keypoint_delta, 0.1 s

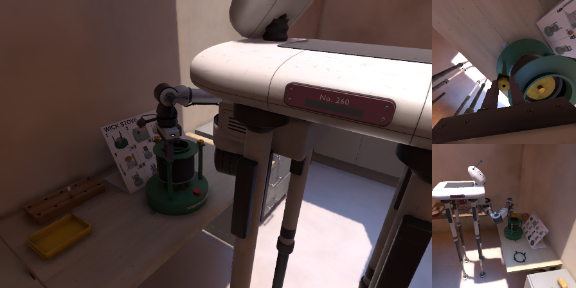R -151 482 883, 0 100 0, -43 -1 90, 23. Base. Camera 725, 1 44 90, 100 -3 0

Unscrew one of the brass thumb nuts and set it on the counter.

R498500500499500528503500473 B500500500
